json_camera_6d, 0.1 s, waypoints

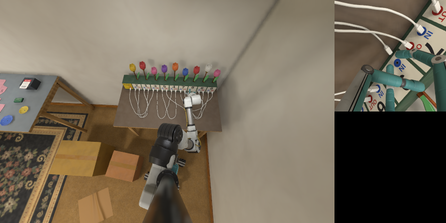R 223 -177 1254, -3 -28 96, -4 -96 -28, 47, tips 0 54 154, 15 9 200, -15 8 199. Base. Head -72 66. Camera 1991, 0 -40 -92
{"arm": {"position": [0.223, -0.177, 1.254], "rotation": [-0.999, 0.046, -0.012, -0.041, -0.958, -0.285], "gripper": 0.047, "thumb": [0.000, 0.054, 0.154], "index": [0.015, 0.009, 0.200], "middle": [-0.015, 0.008, 0.199]}, "base": [0.000, 0.000, 0.000], "head": [-1.260, 1.151]}

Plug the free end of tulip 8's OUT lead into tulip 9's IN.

{"arm": {"position": [0.204, -0.147, 1.238], "rotation": [-0.994, 0.101, -0.038, -0.087, -0.957, -0.277], "gripper": 0.047, "thumb": [0.000, 0.053, 0.154], "index": [0.015, 0.008, 0.200], "middle": [-0.015, 0.008, 0.199]}, "base": [0.000, 0.000, 0.001], "head": [-1.261, 1.151]}
